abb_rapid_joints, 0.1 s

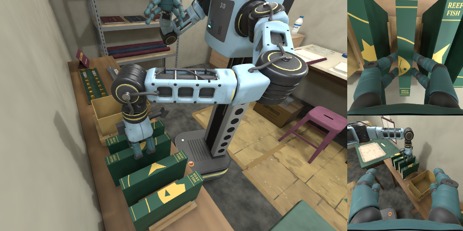R joints 42 18 -30 139 63 -84 98, 363 56 422, 27 86 -43, 95 -30 1, 112, tips 19 -66 131, 19 66 131, -19 66 131, -19 -66 131. L joints 65 65 -68 81 80 -87 -59, 506 429 157, 0 0 -100, -29 96 0, 21, tips 19 19 130, 19 -18 131, -19 -19 131, -19 19 131. Torso joints 779. Base. Camera 498 721 556, -21 -71 -68, -97 23 6
T_ROB_R: MoveAbsJ [41.5,17.6,-29.9,138.7,62.5,-83.6,97.7], vmax, fine, tool0;
T_ROB_R: g_MoveTo 111.7;
T_ROB_R: Set_thumb [18.6,-65.8,131.2];
T_ROB_R: Set_index [18.6,65.7,131.2];
T_ROB_R: Set_middle [-18.6,65.7,131.2];
T_ROB_R: Set_ring [-18.6,-65.7,131.2];
T_ROB_L: MoveAbsJ [65.1,64.8,-68.1,80.6,79.9,-87.5,-58.9], vmax, fine, tool0;
T_ROB_L: g_MoveTo 21.4;
T_ROB_L: Set_thumb [18.6,19.4,130.2];
T_ROB_L: Set_index [18.6,-18.3,130.9];
T_ROB_L: Set_middle [-18.6,-18.5,130.7];
T_ROB_L: Set_ring [-18.6,19.2,130.8];
Set_torso [779.4];
Set_base [0.0,0.0,0.0];

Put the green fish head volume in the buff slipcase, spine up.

T_ROB_R: MoveAbsJ [41.4,17.6,-29.8,138.8,62.5,-83.5,97.6], vmax, fine, tool0;
T_ROB_L: MoveAbsJ [67.4,65.3,-68.6,81.3,80.7,-89.3,-58.6], vmax, fine, tool0;
T_ROB_L: g_MoveTo 6.5;
T_ROB_L: Set_thumb [18.6,-2.1,120.9];
T_ROB_L: Set_index [18.6,15.7,112.2];
T_ROB_L: Set_middle [-18.6,14.2,113.2];
T_ROB_L: Set_ring [-18.6,-14.4,112.4];
